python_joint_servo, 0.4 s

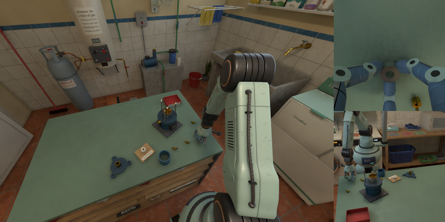R joints 26 41 116 6 20 -137, 385 -191 844, -1 1 -100, -27 96 1, 21, tips 0 -18 146, 17 9 147, -15 9 146. Torso joints 319. Base. Camera 45 181 1573, 66 -25 -71, -35 -94 0
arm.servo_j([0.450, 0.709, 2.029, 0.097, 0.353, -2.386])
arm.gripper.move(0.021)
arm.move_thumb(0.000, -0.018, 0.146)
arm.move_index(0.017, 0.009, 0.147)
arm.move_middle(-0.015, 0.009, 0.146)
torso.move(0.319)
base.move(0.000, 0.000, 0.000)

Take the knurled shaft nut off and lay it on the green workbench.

arm.servo_j([0.449, 0.741, 2.020, 0.102, 0.324, -2.392])
arm.gripper.move(0.006)
arm.move_thumb(0.000, -0.013, 0.144)
arm.move_index(0.008, 0.005, 0.142)
arm.move_middle(-0.007, 0.005, 0.143)
